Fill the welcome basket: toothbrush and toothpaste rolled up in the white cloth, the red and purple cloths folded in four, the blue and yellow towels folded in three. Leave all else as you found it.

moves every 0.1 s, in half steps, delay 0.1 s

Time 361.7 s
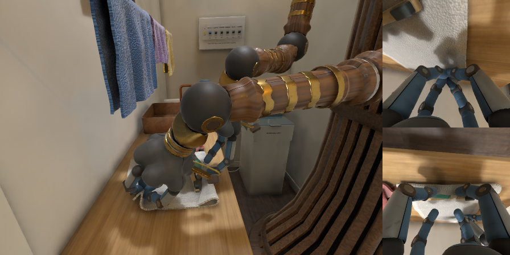C521 R506573369462593497440473425062t500459679i541500679m500541679r459500679e600499451 L470576346449580531547557432005t500514677i508502674m500490674r486497676e607501344

R528502502
R528502502498502498500
R526502503499502496500
R522502502501502494500
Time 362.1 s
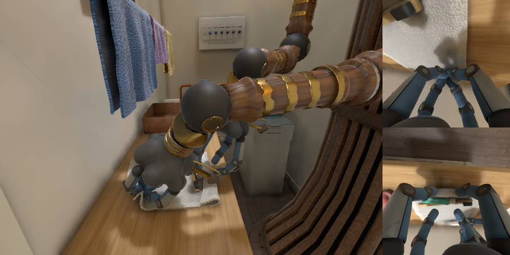C521 R512574369465593497439474425062t500459679i541500679m500541679r459500679e602499452 L470576346449580531547557432005t500514677i508502674m500490674r486497676e607501344

R516500503502502490500
R511498504500500488500
R507496506501500486500
R503496505501500486500
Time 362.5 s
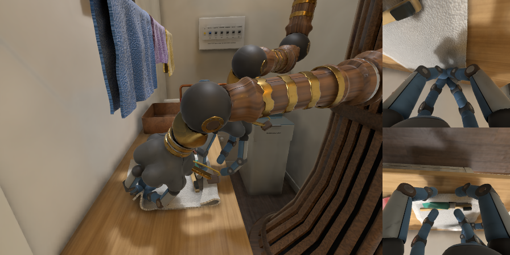C521 R515574370473596498436481425062t500459679i541500679m500541679r459500679e600499451 L470576346449580531547557432005t500514677i508502674m500490674r486497676e607501344

R502500502500500488500
R504506503500500490500
R504508503500500492500
R502510502501500494500
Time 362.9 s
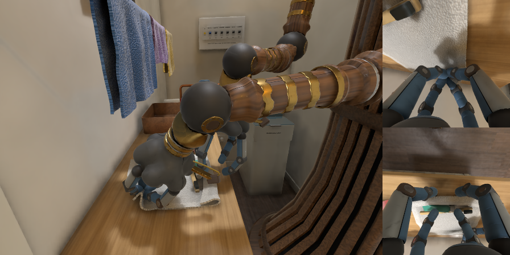C521 R515575370480598499435486425062t500459679i541500679m500541679r459500679e597498450 L470576346449580531547557432005t500514677i508502674m500490674r486497676e607501344

R504508501501500494500
R506504501
R510502502500500498500
R514502503
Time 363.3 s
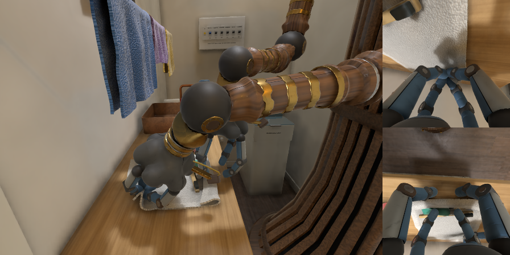C521 R516577370484599499435489425062t500459679i541500679m500541679r459500679e596498449 L470576346449580531547557432005t500514677i508502674m500490674r486497676e607501344

R516502503498500498500
R516502503
R514502501500500498500
R514502501500500498500
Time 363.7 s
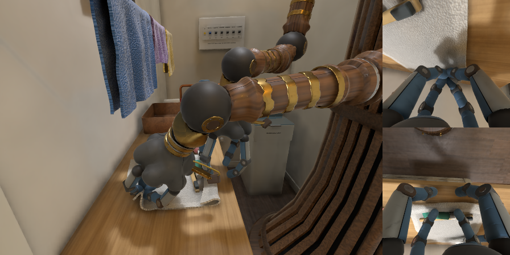C521 R519577370485599499434489425062t500459679i541500679m500541679r459500679e597498450 L470576346449580531547557432005t500514677i508502674m500490674r486497676e607501344

R512502500500500498500
R512502500
hold
hold
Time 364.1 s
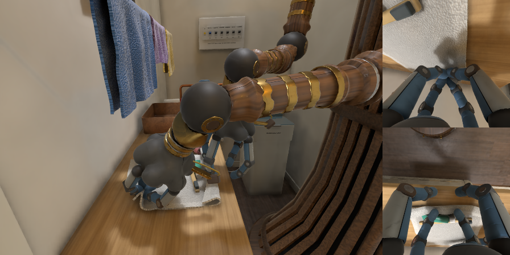C521 R521578370486599499434490425062t500459679i541500679m500541679r459500679e598498450 L470576346449580531547557432005t500514677i508502674m500490674r486497676e607501344

hold
hold
hold
R502498502
